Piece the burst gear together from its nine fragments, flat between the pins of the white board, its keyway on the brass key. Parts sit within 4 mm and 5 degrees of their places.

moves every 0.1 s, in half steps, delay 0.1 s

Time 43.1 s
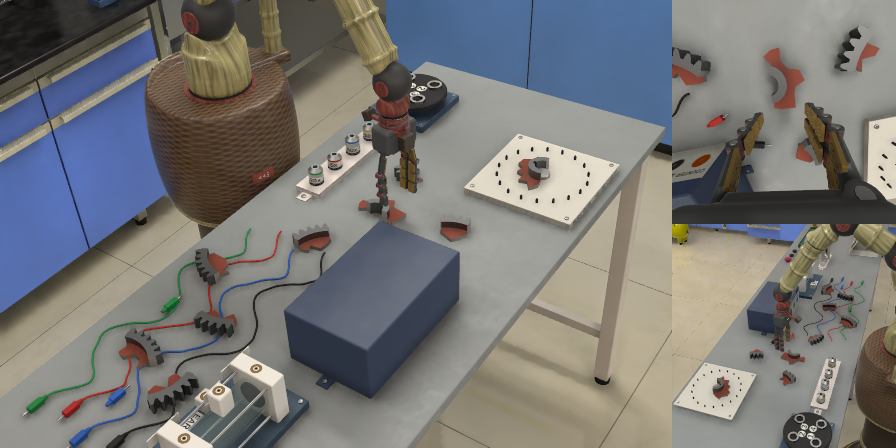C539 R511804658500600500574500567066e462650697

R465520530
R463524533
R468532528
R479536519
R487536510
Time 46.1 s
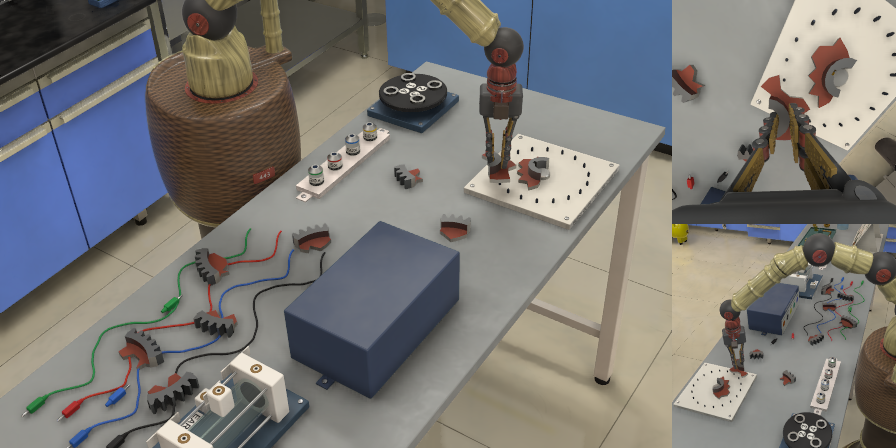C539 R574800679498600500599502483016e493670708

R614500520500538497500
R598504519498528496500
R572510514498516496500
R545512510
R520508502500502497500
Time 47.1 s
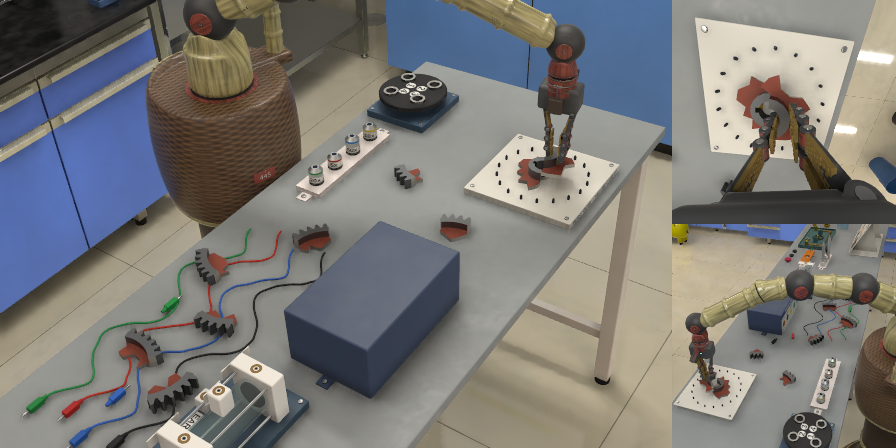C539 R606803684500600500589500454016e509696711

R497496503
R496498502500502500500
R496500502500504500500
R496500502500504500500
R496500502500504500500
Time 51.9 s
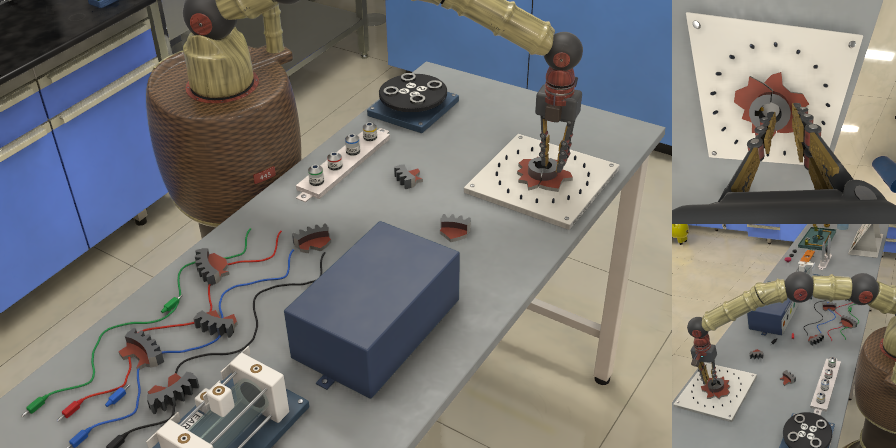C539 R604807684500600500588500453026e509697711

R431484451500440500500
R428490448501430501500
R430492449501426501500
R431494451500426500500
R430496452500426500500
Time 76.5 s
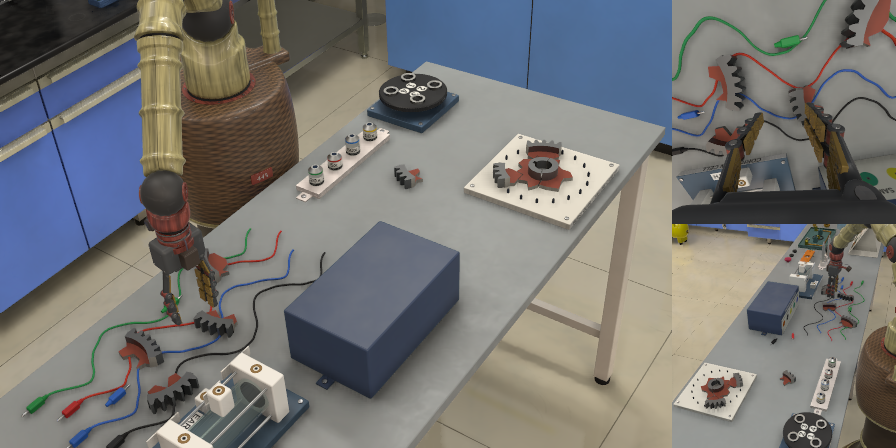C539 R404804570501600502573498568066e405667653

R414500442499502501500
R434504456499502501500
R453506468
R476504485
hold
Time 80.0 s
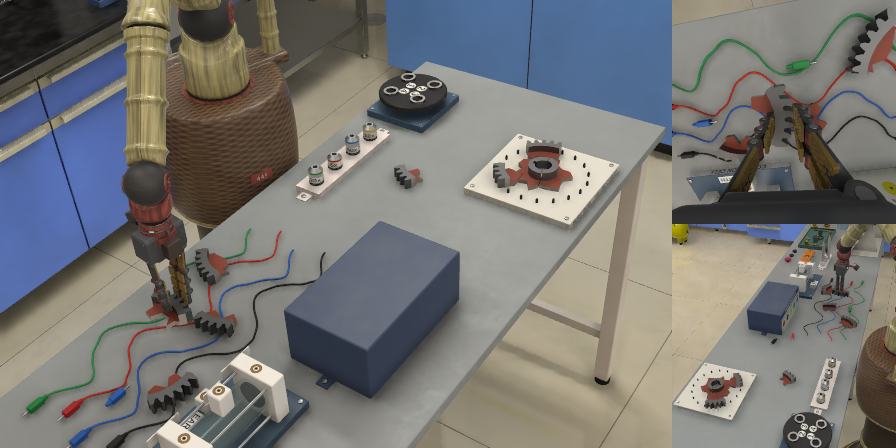C539 R397802576500600500569500573027e401663657

R609496577501472499500
R608496578501472499500
R609494580501472499500
R612494580501472499500
R612494580500472500500
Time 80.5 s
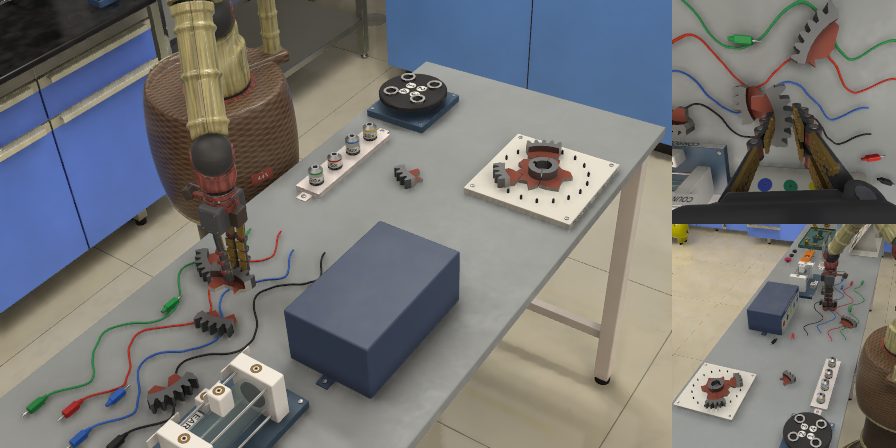C539 R428801598500600500547500588027e416654667

R611494578500472500500
R611496578501472499500
R612496577501472499500
R611496578501472499500
R611496578500472497500
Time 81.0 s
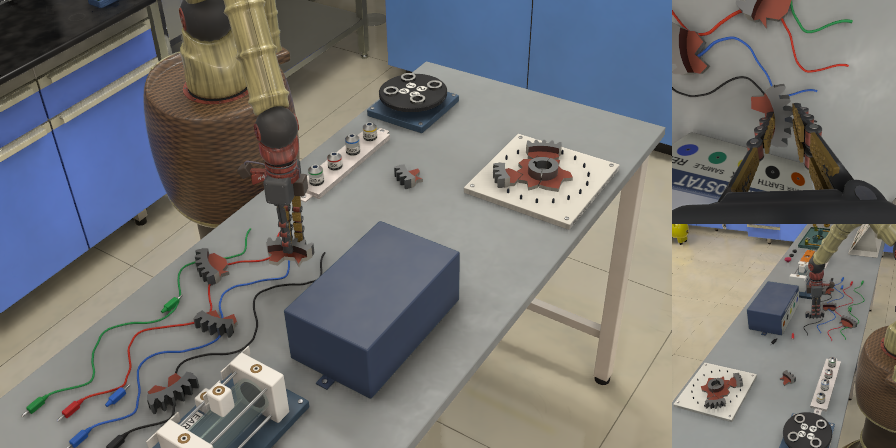C539 R457801618499600500524500597027e430650678

R611496578500472497500
R611494575501472499500
R609494577501472499500
R611496575501472499500
R609496577501472499500
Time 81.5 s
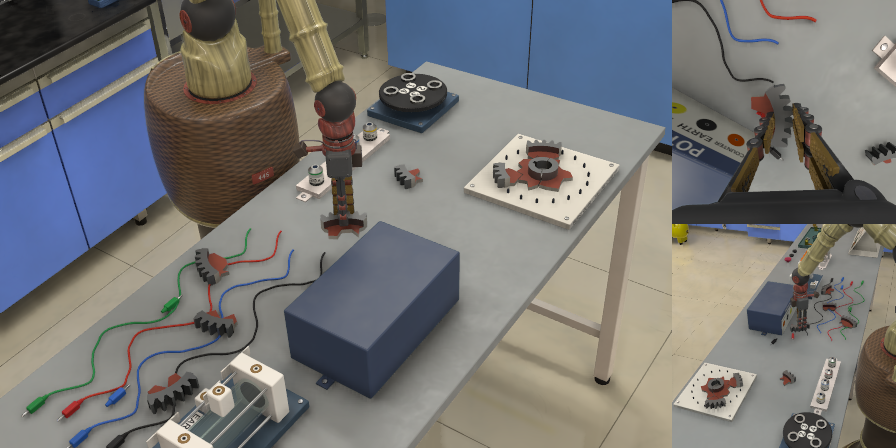C539 R482801636499600500502500600027e445648688

R611496575501472499500
R609494577500472497500
R609494577500472497500
R609494577500472497500
R608496575501472499500
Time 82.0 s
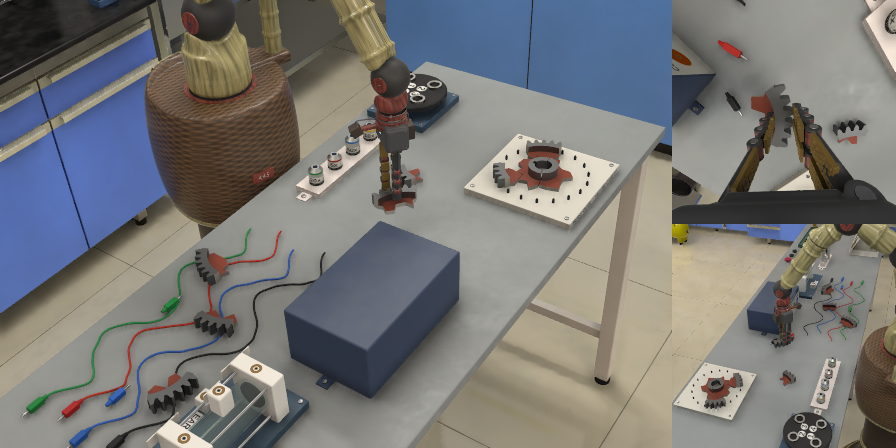C539 R513801658499600500475500597027e459650698

R611496575501472499500
R611494575501472499500
R611494575500472497500
R611494575501472496500
R611494575501472499500
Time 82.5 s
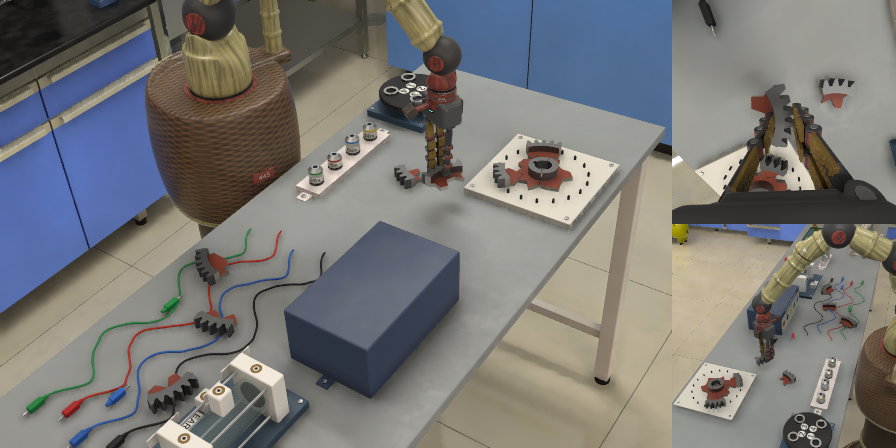C539 R541801678499600499452500588027e474655708

R611494575501472499500
R609496577500474497500
R608496575500478497500
R599498570500486497500
R588504562501492499500
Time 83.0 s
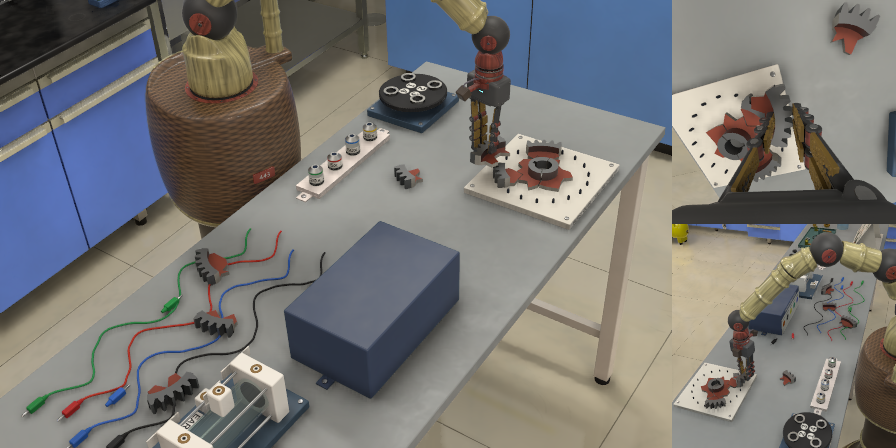C539 R569802698499600500434499575027e489664718

R565514545
R542518529500498497500
R517510514
hold
hold
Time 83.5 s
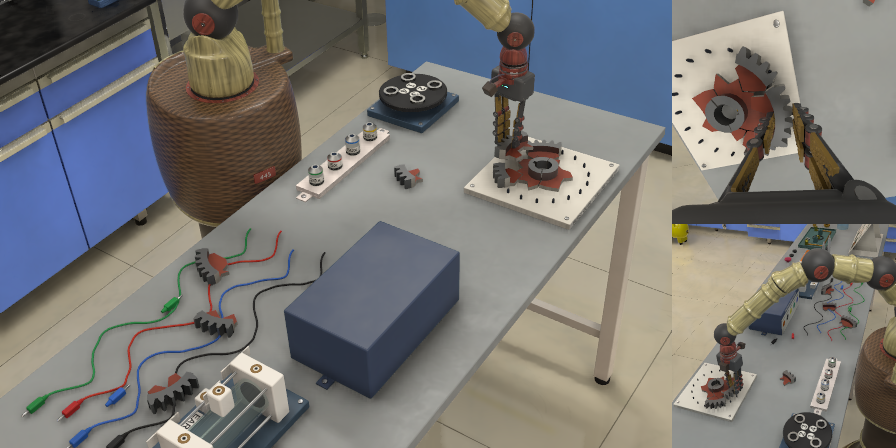C539 R582806707499600500432499573027e498674723

R496494499
hold
hold
hold
R496494499
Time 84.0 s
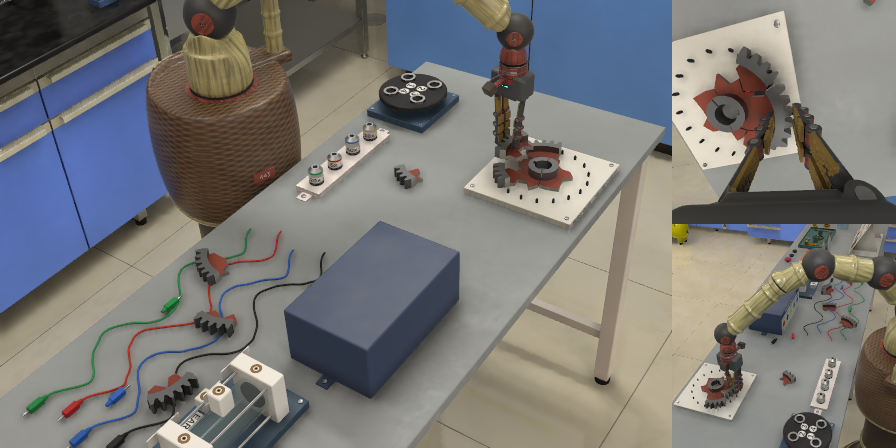C539 R582806707499600500432500573027e498674723

hold
hold
hold
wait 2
R496498502
R494500503
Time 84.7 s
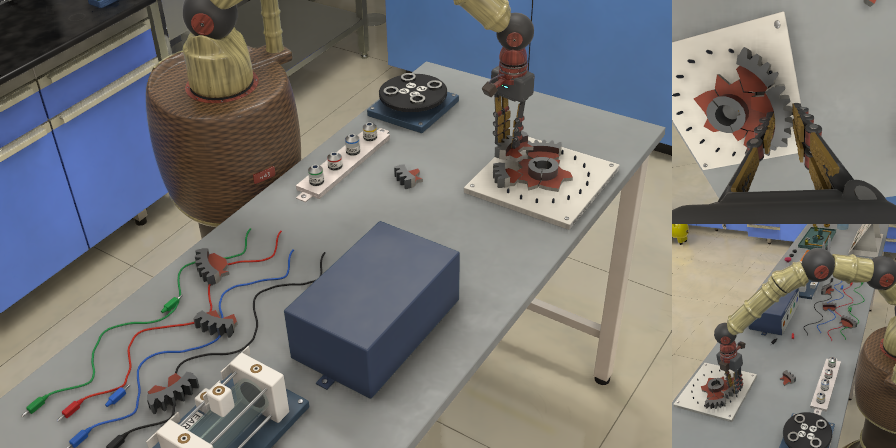C539 R582806706499600500432500573027e498674722

R494502503
R497500503
R496500502
R497502500
R497502500
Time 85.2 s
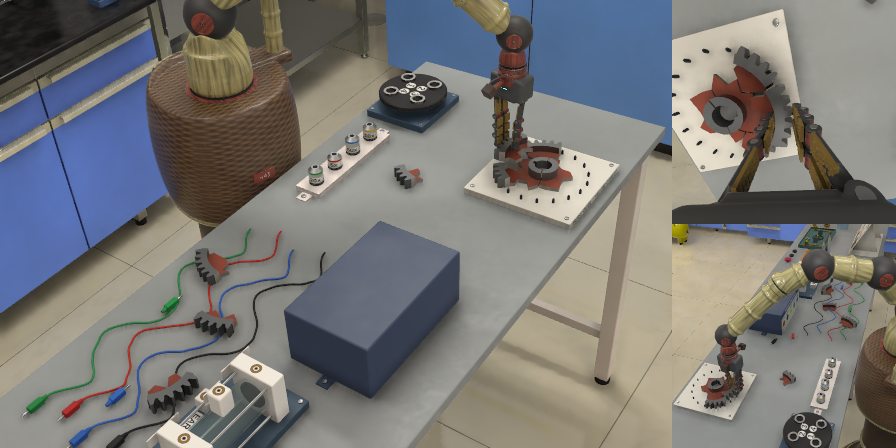C539 R582808707499600500432500573027e498674723

R497502500
R497504500
R497506500
R499506499
R499504499
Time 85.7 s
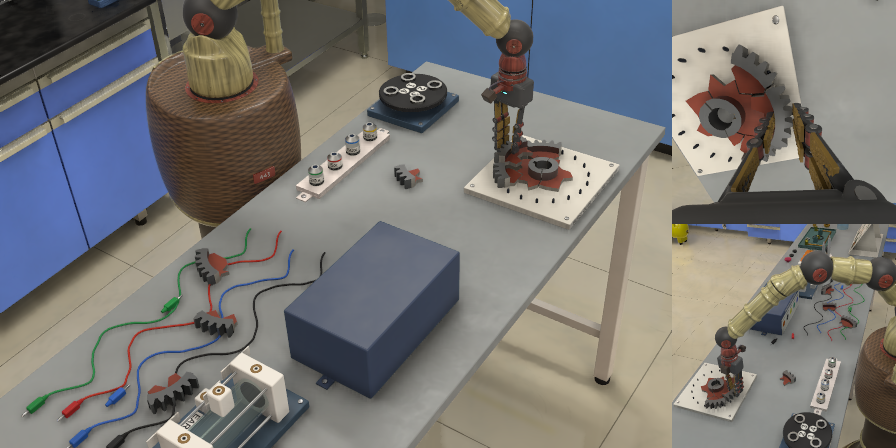C539 R582810707499600500432500573027e499676722

R497502500
R497502500
R497502500
R496504502
R496504502
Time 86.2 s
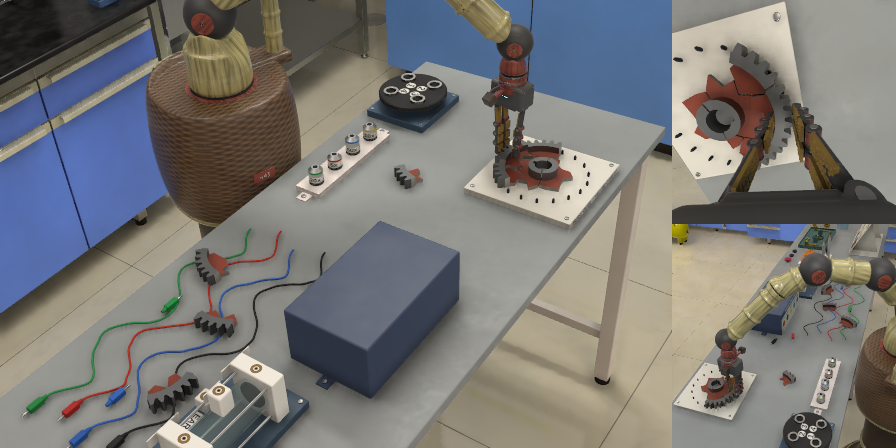C539 R582813706499600500432500573027e500678722

R496504502
R497504500
hold
R497498500
hold
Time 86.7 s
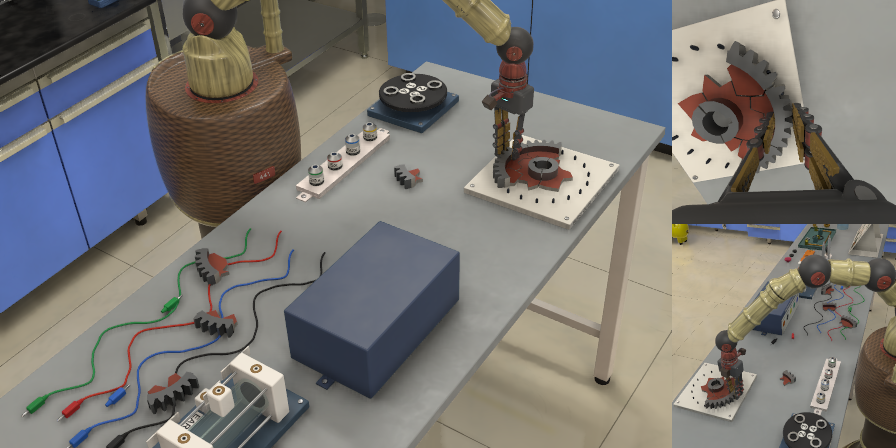C539 R582814706499600500432500573027e501679722

hold
R497494500
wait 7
R496496502500500500511
hold
hold
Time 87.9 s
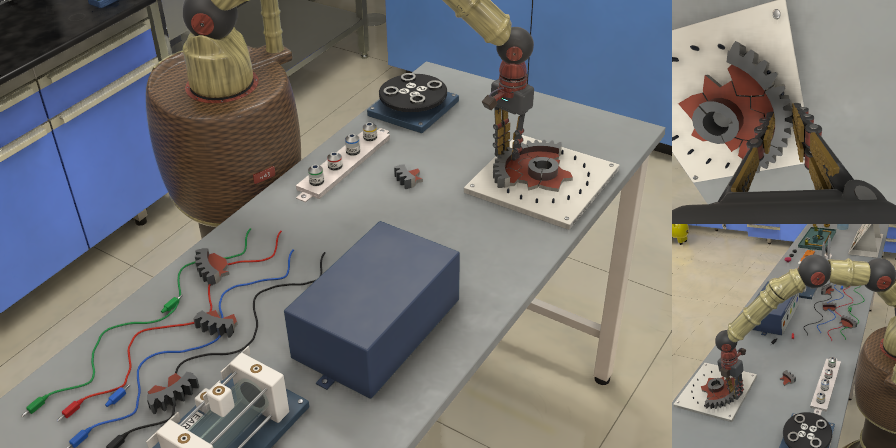C539 R582814706499600500432500573027e501679722

hold
hold
R497496500
R497492500
R497482500
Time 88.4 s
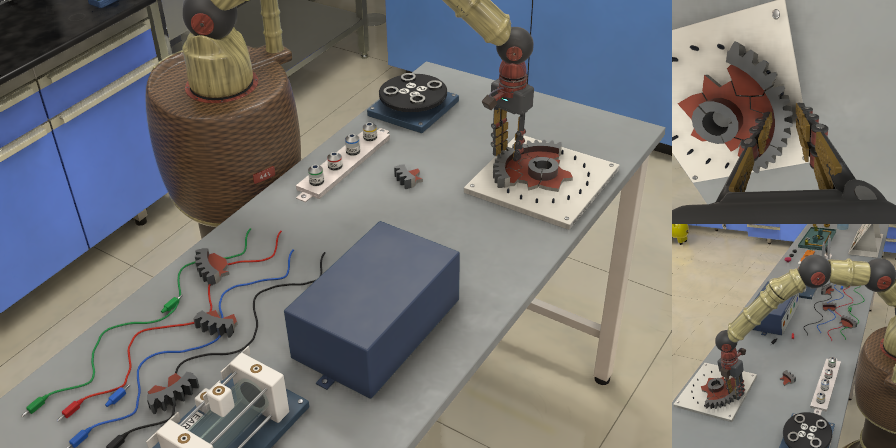C539 R582814706499600500432499573038e501679722

R496470502501502499507
R490460499
R480458492500500500500
R457464473
R430476455
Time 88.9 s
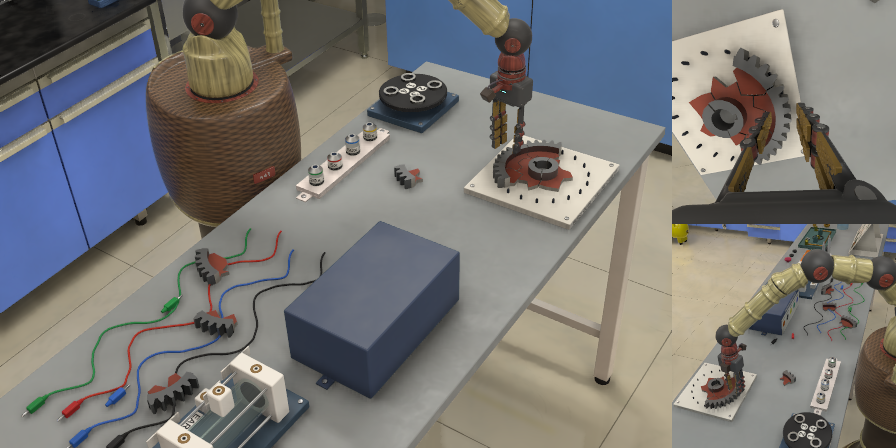C539 R581808706500600500432500574043e498674722

R407484436
R395490427
R389494425500502500500
R388496426
R389496425
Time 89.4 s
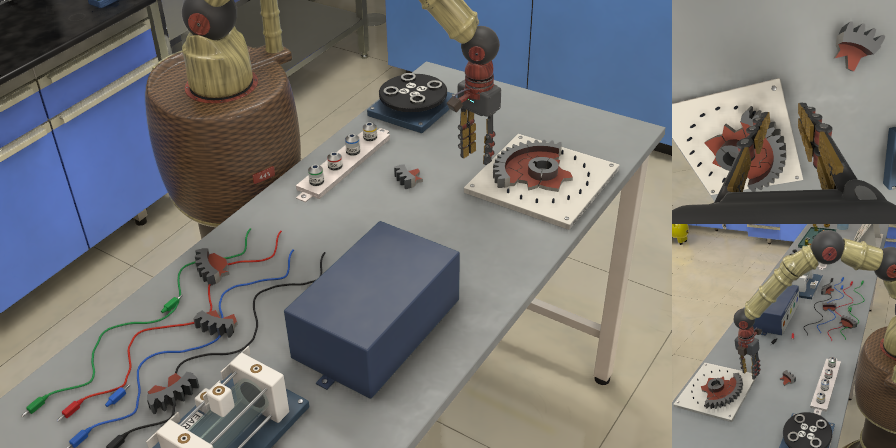C539 R559805690500600501433500574045e485662714

R389498425499502501500
R389498425
R389496425
R389496425
R391496423499502501500
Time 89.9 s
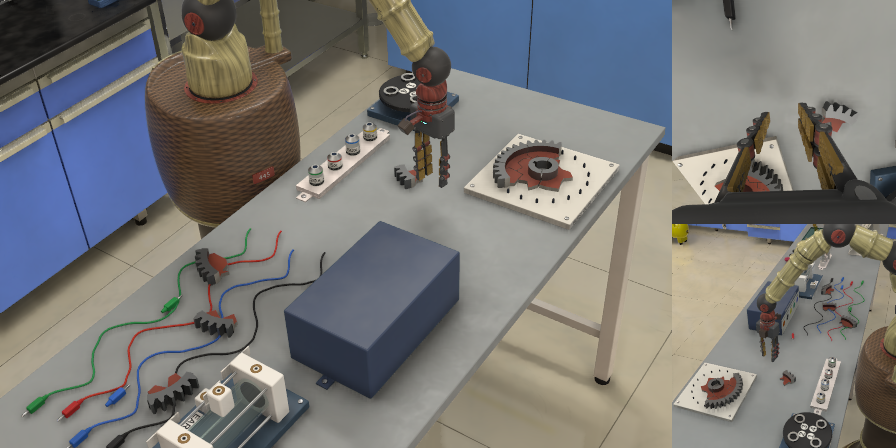C539 R531805670501600501434500575045e471655703

R392498419
R392498419
R395496416
R396496415500502503500
R399496412
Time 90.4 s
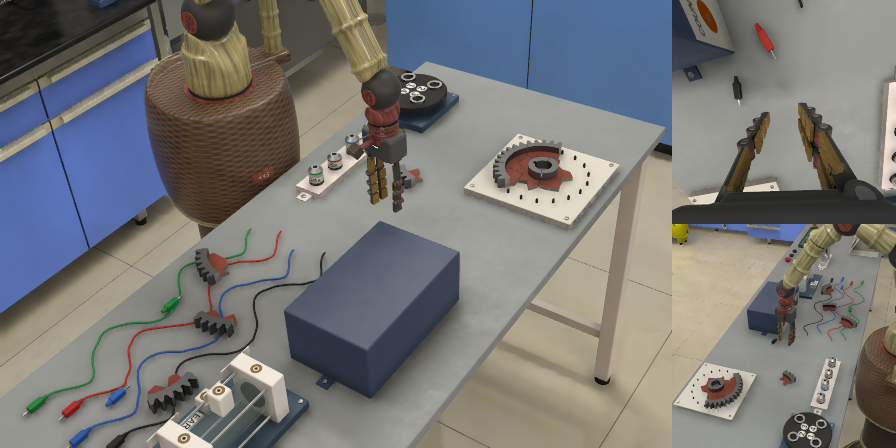C539 R504805649501600501434500575045e456652693

R400496410
R402496409
R400496407496502502500
R402496406
R403496404499502501500
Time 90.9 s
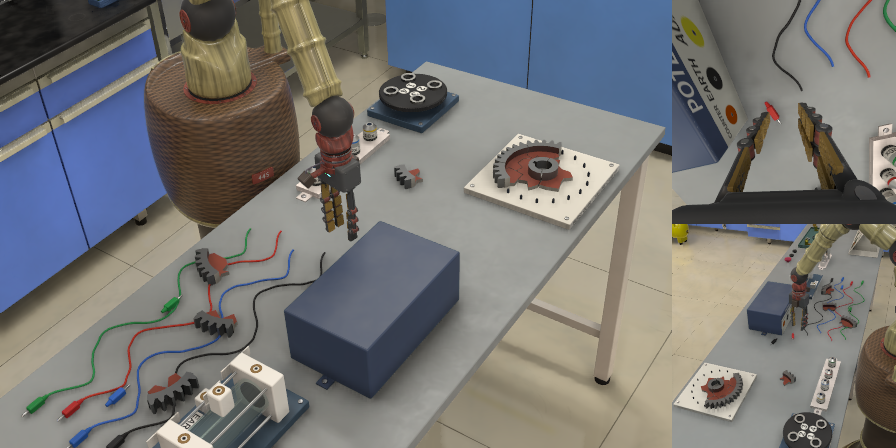C539 R479804626501600501435500576045e444652681

R407496403
R409498402499502501500
R410496400
R412496399
R413496397499502501500
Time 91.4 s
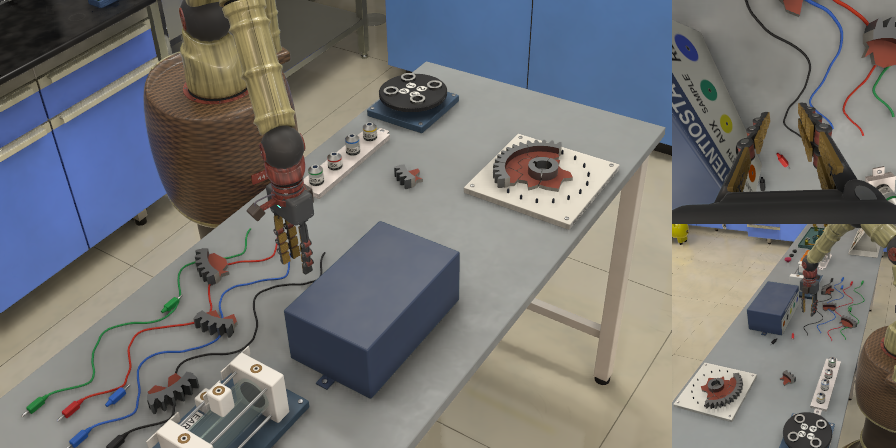C539 R456804601501600501436500577045e431657668

R416496397
R416496397
R416496397
R417496399497502503500
R419496400
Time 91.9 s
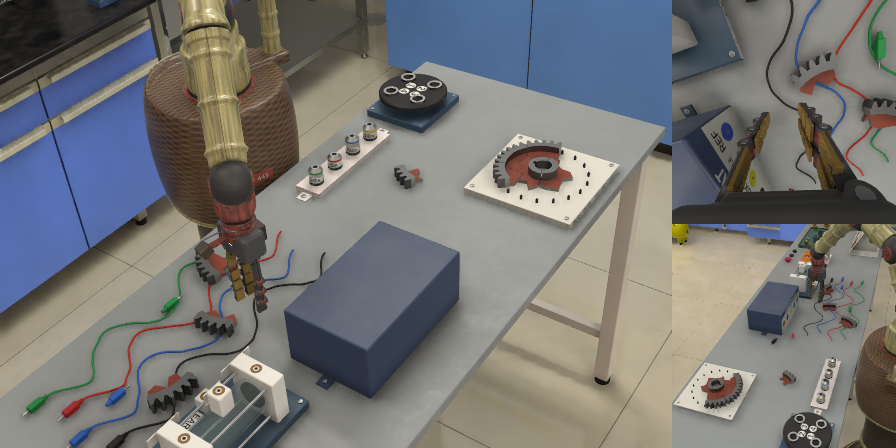C539 R434804574501600501437499578045e420668654

R420496398
R420496401
R426498410497502500500
R436500422
R452504440
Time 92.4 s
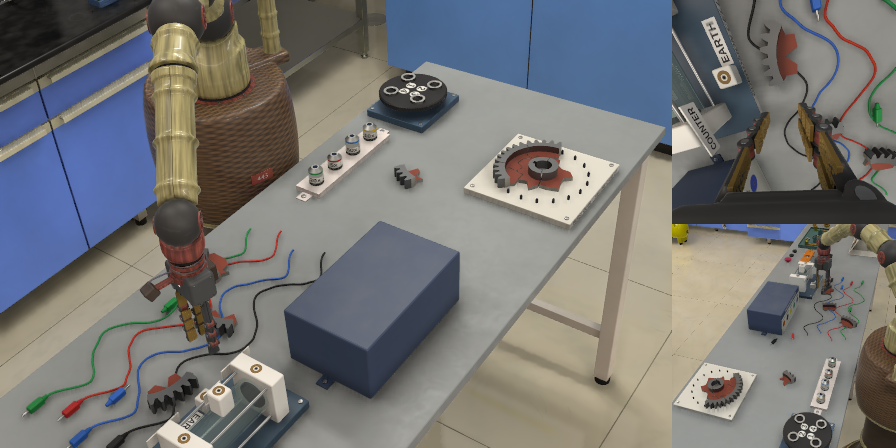C539 R413804548500600501438499578045e409685641

R468506461
R484504482
hold
hold
hold
